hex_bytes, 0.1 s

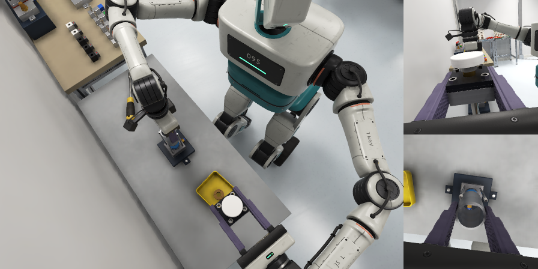R -179 809 336, -1 100 -1, -60 0 80, 47. L -2 680 98, -60 0 80, 80 -1 60, 60. Base. Camera 961, -8 92 37, 100 9 0

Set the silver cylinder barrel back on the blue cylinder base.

7FC80188B800800800B2D8008008008008008009C9800800800
